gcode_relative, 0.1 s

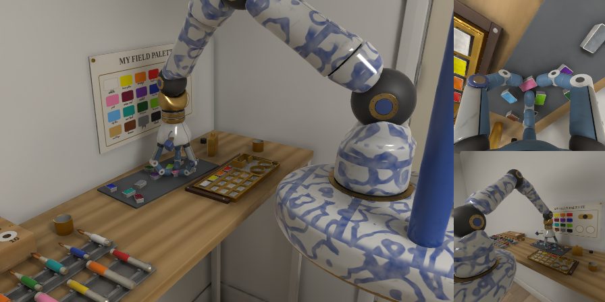R 560 -6 13, 0 0 -100, 100 2 0, 26, tips 0 -21 133, 18 11 133, -18 10 133. Base. Camera -77 761 474, 49 -79 -37, -85 -53 1

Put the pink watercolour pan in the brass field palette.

G91 G1 X0.0 Y0.0 Z0.0 A0.0 B0.0 C0.0 S17.4
M100 (thumb) 0.0 3.0 0.0
M100 (index) -2.0 -1.0 0.0
M100 (middle) 2.0 -1.0 0.0
